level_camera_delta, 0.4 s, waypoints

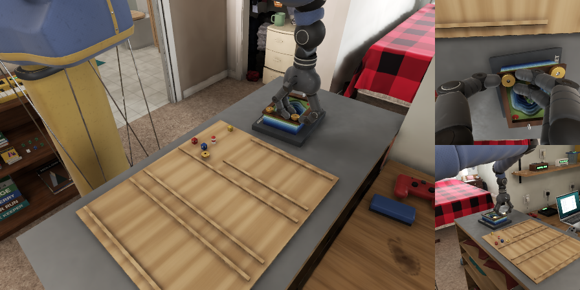R 229 500 738, 0 100 0, -66 0 75, 24, tips 0 -24 159, 15 23 160, -15 23 160. Camera 1438, -2 63 78, 100 4 0

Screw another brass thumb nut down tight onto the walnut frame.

R502499502500403500501t500500500i500500500m500500500
